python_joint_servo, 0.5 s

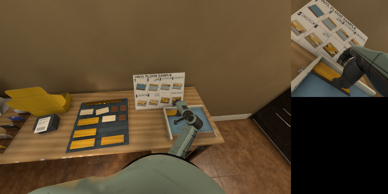R joints 15 9 101 41 -65 -45, 671 0 918, 35 19 -92, 81 43 40, 62, tips 18 16 148, 31 96 150, 8 96 150, -13 48 79. Torso joints 677. Base. Head 23 49. Camera 102 30 1655, 61 26 -75, 39 -92 0
arm.servo_j([0.265, 0.160, 1.766, 0.723, -1.135, -0.789])
arm.gripper.move(0.062)
arm.move_thumb(0.018, 0.016, 0.148)
arm.move_index(0.031, 0.096, 0.150)
arm.move_middle(0.008, 0.096, 0.150)
arm.move_ring(-0.013, 0.048, 0.079)
torso.move(0.677)
base.move(0.000, 0.000, 0.000)
head.move(0.398, 0.848)

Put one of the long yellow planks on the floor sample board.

arm.servo_j([0.259, 0.166, 1.777, 0.717, -1.139, -0.772])
arm.move_thumb(0.020, 0.016, 0.149)
arm.move_ring(-0.013, 0.048, 0.080)
